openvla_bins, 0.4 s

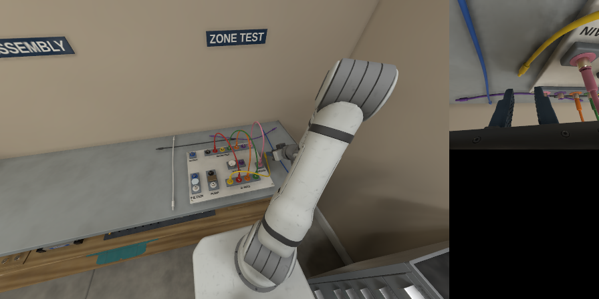R 258 17 829, -31 2 95, -90 33 -30, 28. Base. Head -13 46. Camera 675, 0 -70 -72

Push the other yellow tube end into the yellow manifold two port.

128 130 134 128 128 129 65 128 128 128 128 128
